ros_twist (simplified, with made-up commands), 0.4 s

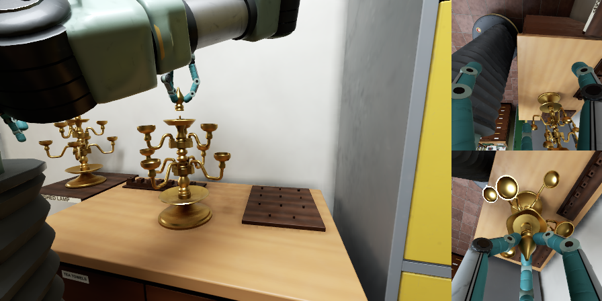R 390 -359 1239, 0 0 -100, 83 -56 0, 22, tips 0 -18 146, 16 10 145, -17 9 145. L 429 73 1153, -14 -28 -95, 99 4 -15, 142, tips 0 82 147, 71 -41 147, -71 -41 147. Base. Camera -209 -340 1198, 96 -23 -18, -24 -97 -2

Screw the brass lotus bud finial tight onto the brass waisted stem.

right_twist: {linear: {x: -0.003, y: 0.001, z: -0.022}, angular: {x: 0.01, y: 0.00, z: 0.03}}
right_gripper: {position: 0.007}
right_thumb: {thumb_x: 0.000, thumb_y: 0.000, thumb_z: 0.000}
right_index: {index_x: 0.000, index_y: 0.000, index_z: 0.000}
right_middle: {middle_x: 0.000, middle_y: 0.000, middle_z: 0.000}
left_twist: {linear: {x: 0.000, y: 0.000, z: 0.000}, angular: {x: 0.00, y: 0.00, z: 0.00}}
left_gripper: {position: 0.142}
left_thumb: {thumb_x: 0.000, thumb_y: 0.000, thumb_z: 0.000}
left_index: {index_x: 0.000, index_y: 0.000, index_z: 0.000}
left_middle: {middle_x: 0.000, middle_y: 0.000, middle_z: 0.000}
cmd_vel: {linear: {x: 0.000, y: 0.000}, angular: {z: 0.000}}
